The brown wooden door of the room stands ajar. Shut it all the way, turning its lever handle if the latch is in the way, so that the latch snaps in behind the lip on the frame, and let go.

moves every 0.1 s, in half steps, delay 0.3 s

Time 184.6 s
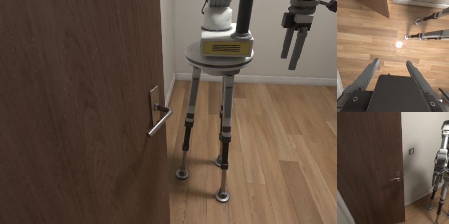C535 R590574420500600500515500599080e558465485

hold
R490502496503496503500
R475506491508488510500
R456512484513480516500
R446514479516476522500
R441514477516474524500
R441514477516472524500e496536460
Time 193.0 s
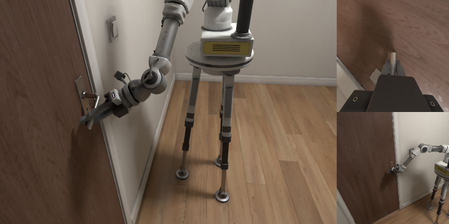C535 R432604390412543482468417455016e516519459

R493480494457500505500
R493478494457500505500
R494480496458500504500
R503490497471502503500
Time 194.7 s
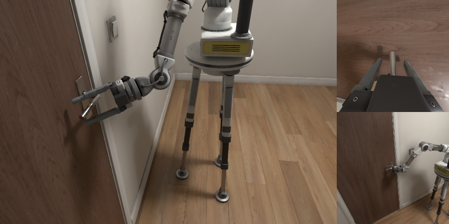C535 R434593388409523466475403504064e519514459

R598476537
R592478533
R574482528
R544490516
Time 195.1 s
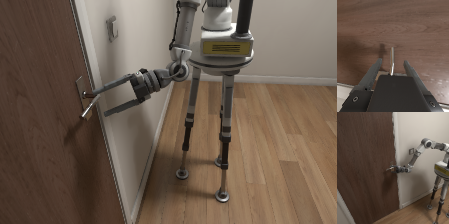C535 R455588396409523465474403504064e527502460

hold
hold
hold
hold
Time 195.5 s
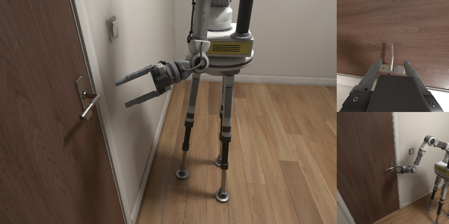C535 R462586399409523466474403504064e532497461

hold
hold
hold
hold
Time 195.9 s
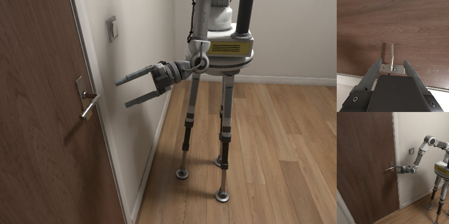C535 R462586399409523466474403504064e532497461

hold
hold
hold
hold
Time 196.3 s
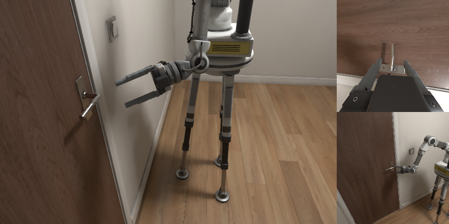C535 R462586399409523466474403504064e532497461

done
